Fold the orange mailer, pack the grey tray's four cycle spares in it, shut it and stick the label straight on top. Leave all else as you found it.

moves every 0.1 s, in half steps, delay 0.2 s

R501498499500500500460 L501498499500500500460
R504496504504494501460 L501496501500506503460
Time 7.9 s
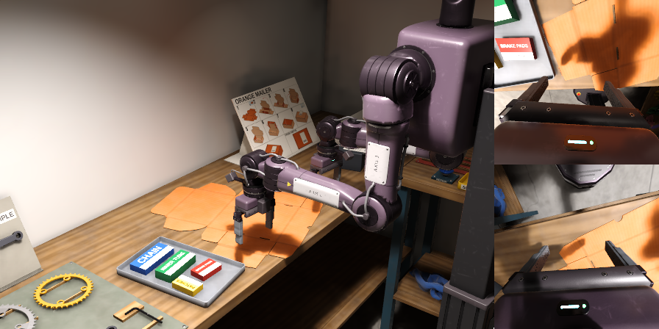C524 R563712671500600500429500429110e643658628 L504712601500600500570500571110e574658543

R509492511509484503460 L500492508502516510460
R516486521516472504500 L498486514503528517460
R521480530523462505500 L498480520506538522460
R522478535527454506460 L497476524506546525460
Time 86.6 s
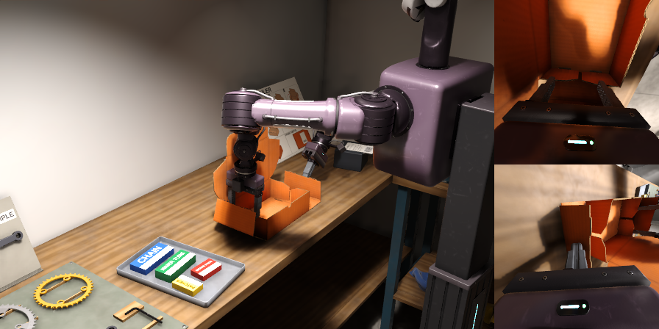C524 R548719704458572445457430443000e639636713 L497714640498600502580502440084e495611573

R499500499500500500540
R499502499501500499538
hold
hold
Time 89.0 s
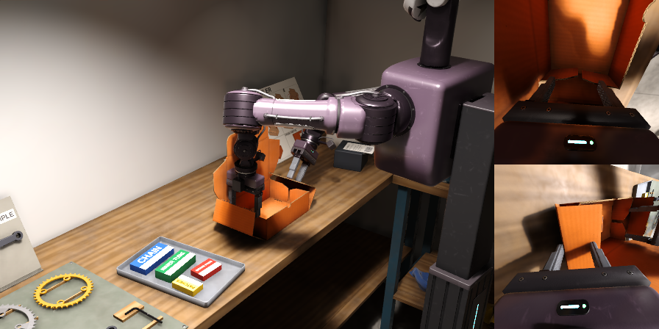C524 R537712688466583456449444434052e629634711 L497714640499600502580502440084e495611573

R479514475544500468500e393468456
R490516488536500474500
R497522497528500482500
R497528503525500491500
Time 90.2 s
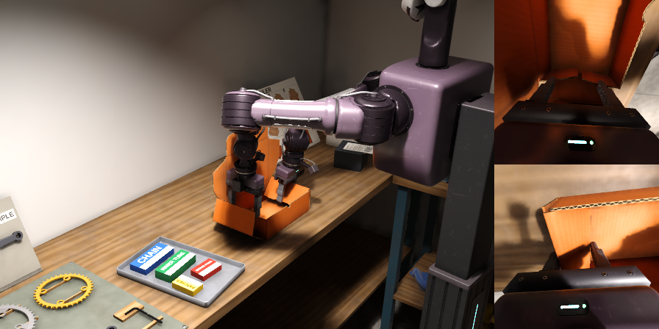C524 R531724683487599510439500421052e605632700 L497714640499600502580502440084e495611573

hold
R496502502
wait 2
R499500501
R499500501501500501500
R499502504503500503490
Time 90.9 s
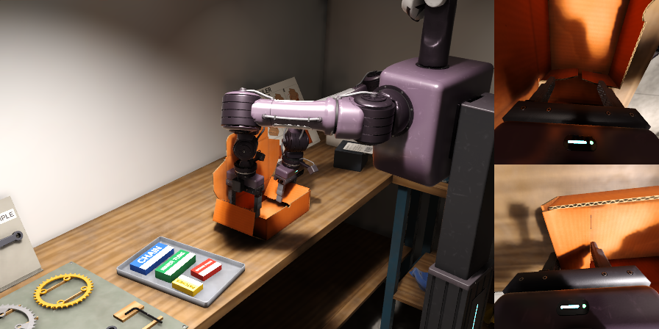C524 R531725683487599510439500421053e605632699 L497714640499600502580502440084e495611573

R503516520513500515490
R508528535522500526460
R509522528515500519460
R503508514504500507460
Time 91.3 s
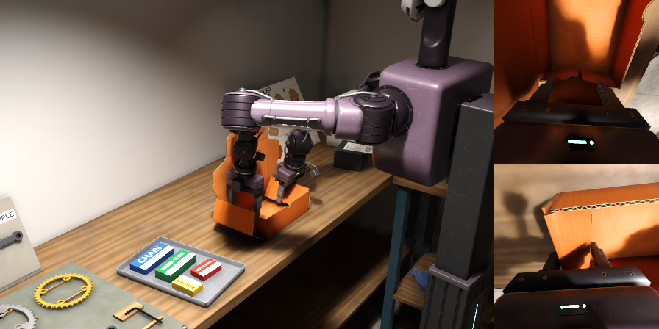C524 R531728687476595519440500420044e611634703 L497714640499600503580502440084e495611573

R502502510503500500460
R503500508503502500461
hold
hold
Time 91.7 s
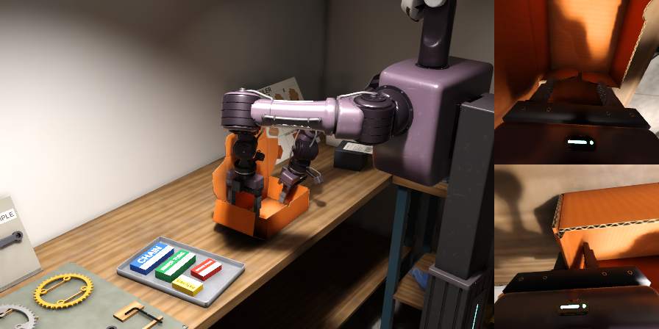C524 R531729687473594520440500420019e612634703 L497714640499600503580502440084e495611573

hold
hold
hold
hold
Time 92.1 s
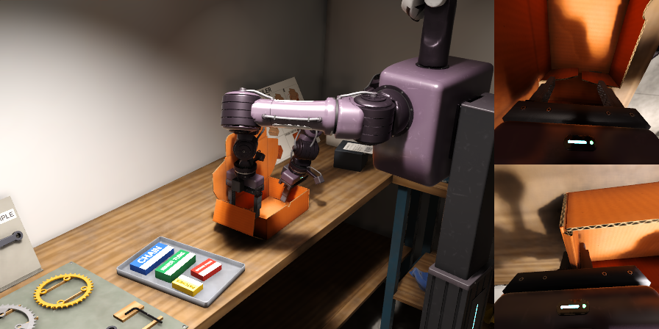C524 R532729688473594521440500420010e613634704 L497714640499600502580502440084e495611573

hold
hold
hold
R497496497
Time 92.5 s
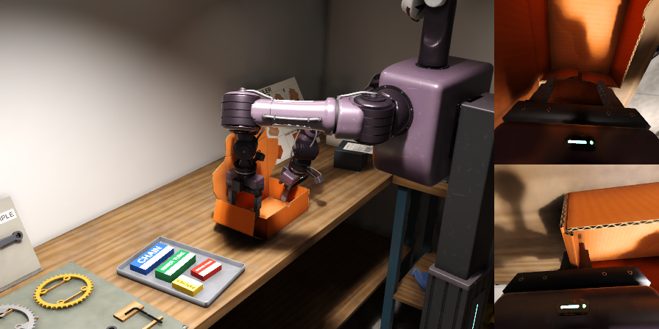C524 R532729688473594521440501420009e612634703 L497714640499600502580502440084e495611573

hold
hold
hold
R496502499503500508505
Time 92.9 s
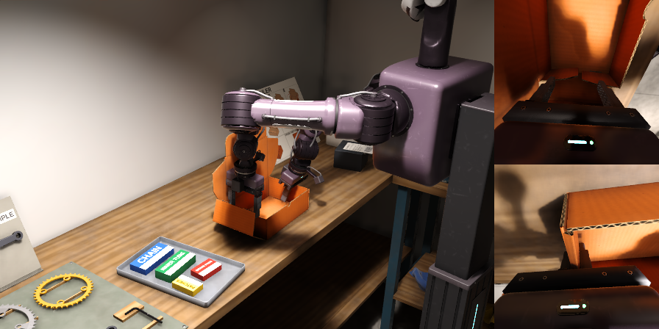C524 R532729688474594521440501420009e612634703 L497714640498600502580502440084e495611573

R496506499508500515500
R497512497509500517500e513504507
R497518497510502515500
R500524497
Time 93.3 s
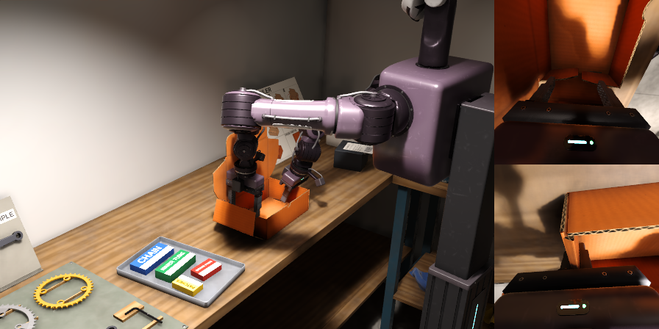C524 R531730689469592524440500420009e614634704 L497714640498600502580502440084e495611573

R500530497507500510500
R501532496
R501534496506500505505
hold
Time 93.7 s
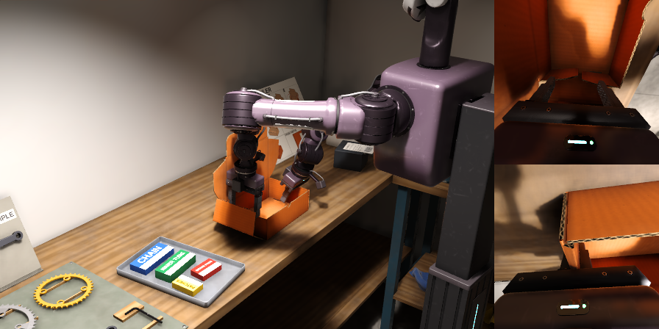C524 R531730689466590526439500421009e614635705 L497714640499600502580502440084e495611573

hold
hold
R503528494504498504490 L507510487496494496469
R503524494 L509490484496486496500
